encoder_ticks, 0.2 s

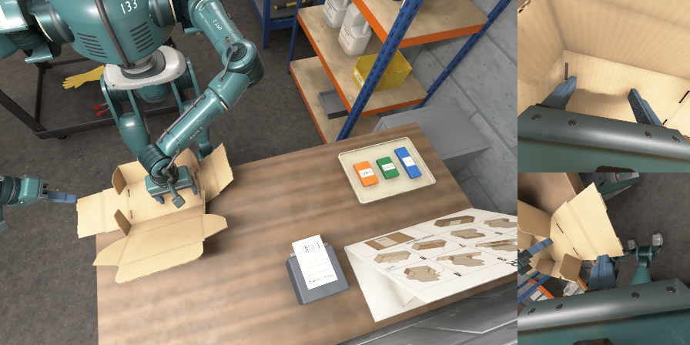R joints 82 67 -95 100 -61 62 -147, 439 -243 901, -1 58 -82, -20 -80 -56, 0. L joints 94 15 -111 81 97 -71 66, 494 41 865, 1 0 -100, 3 -100 0, 88. Torso joints 379. Base. Camera 849 170 1623, -43 15 -89, 28 96 2
2984,2810,962,3181,1349,2757,372,0,3114,2215,786,2971,3147,1243,2802,88,379,0,0,2048

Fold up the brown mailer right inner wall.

2963,2854,949,3199,1299,2759,323,0,3097,2212,778,2962,3140,1257,2799,88,378,0,0,2048
